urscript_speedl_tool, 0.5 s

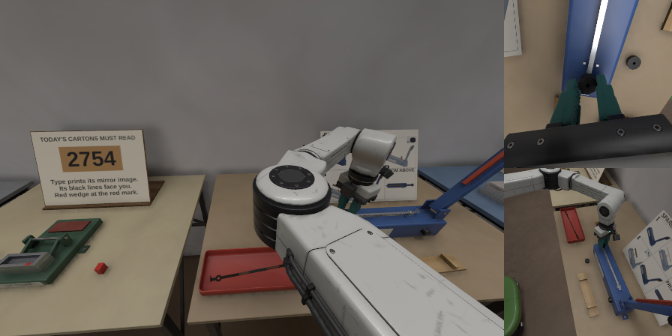R 303 406 379, 0 100 0, 42 0 -91, 26. Base. Camera 513, 0 54 84, 100 0 0

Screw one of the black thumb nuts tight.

speedl(in_tool([0.000, -0.001, 0.001, 0.01, 0.00, 1.92]), a=5)
rq_move(254)
set_base([0.000, 0.000, 0.000])
